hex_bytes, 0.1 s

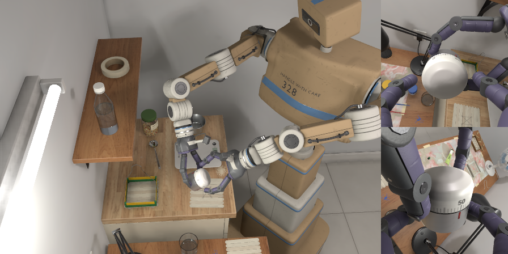R -11 1038 744, 19 69 -70, -48 -55 -68, 55, tips 0 -37 146, 0 34 146. L 26 1012 740, -78 62 5, -15 -27 95, 73, tips 0 46 146, 0 -44 147. Camera 2322, -2 73 69, 100 2 0

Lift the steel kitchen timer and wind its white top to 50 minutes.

7FC804802800800800AEA8008008008008008007FC8047A0800800800644800800800800800800
